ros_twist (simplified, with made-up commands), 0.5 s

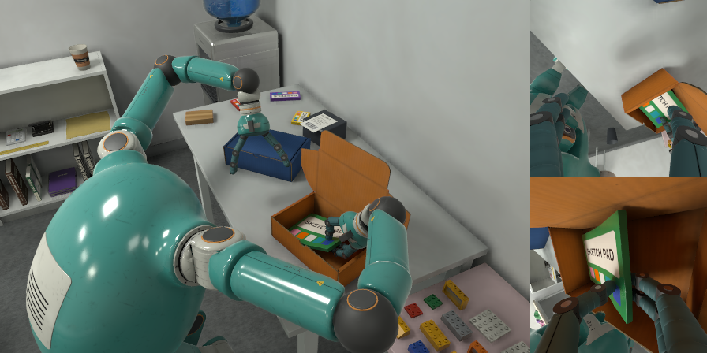R 411 -253 68, -1 59 -81, 0 -81 -59, 7, tips 0 -12 144, 12 12 147, -12 12 146. L 403 28 155, -17 -39 -90, 73 -66 15, 126, tips 0 77 145, 12 -76 145, -12 -76 146. Base. Camera -155 -737 855, 47 63 -62, 78 -63 -4

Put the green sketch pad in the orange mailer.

right_twist: {linear: {x: 0.001, y: 0.006, z: -0.055}, angular: {x: -0.54, y: -0.02, z: 0.02}}
right_gripper: {position: 0.027}
right_thumb: {thumb_x: 0.000, thumb_y: -0.021, thumb_z: 0.002}
right_index: {index_x: 0.000, index_y: 0.022, index_z: 0.001}
right_middle: {middle_x: 0.000, middle_y: 0.019, middle_z: 0.003}
left_twist: {linear: {x: -0.009, y: 0.256, z: -0.035}, angular: {x: 0.18, y: -0.24, z: -0.83}}
left_gripper: {position: 0.126}
left_thumb: {thumb_x: 0.000, thumb_y: 0.000, thumb_z: 0.000}
left_index: {index_x: 0.000, index_y: 0.000, index_z: 0.000}
left_middle: {middle_x: 0.000, middle_y: 0.000, middle_z: 0.000}
cmd_vel: {linear: {x: 0.000, y: 0.000}, angular: {z: 0.000}}
